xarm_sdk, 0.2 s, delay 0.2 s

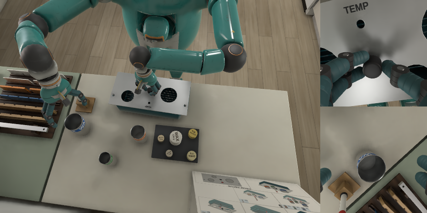R 576 -255 235, 28 -2 -96, 78 -58 24, 107, tips 0 -63 146, 12 61 147, -12 61 147. L 391 -5 104, 0 4 -100, -30 -95 -4, 16, tips 0 18 145, 12 -14 147, -12 -17 147. Base. Camera 776 124 870, -38 -8 -92, -13 99 -4
right.set_servo_cartesian([576.0, -254.7, 235.0, 166.1, -8.5, 55.4])
right.set_gripper_position(723)
right.move_thumb(0.0, -62.9, 145.9)
right.move_index(11.5, 61.4, 147.1)
right.move_middle(-11.5, 61.4, 147.1)
left.set_servo_cartesian([391.1, -4.6, 104.3, -177.9, 0.8, -17.5])
left.set_gripper_position(109)
left.move_thumb(0.0, 18.0, 145.2)
left.move_index(11.5, -13.7, 146.8)
left.move_middle(-11.5, -16.9, 147.2)
base.move(0.0, 0.0, 0.0)

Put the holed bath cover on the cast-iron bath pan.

right.set_servo_cartesian([574.3, -289.4, 207.6, 172.1, -12.4, 26.4])
right.set_gripper_position(585)
right.move_thumb(0.0, -54.7, 146.6)
right.move_index(11.5, 53.2, 147.3)
right.move_middle(-11.5, 53.2, 147.3)
left.set_servo_cartesian([402.7, 18.4, 141.7, -178.2, -0.1, -16.2])
left.set_gripper_position(218)
left.move_thumb(0.0, 25.2, 145.2)
left.move_index(11.5, -24.3, 146.8)
left.move_middle(-11.5, -24.5, 147.2)
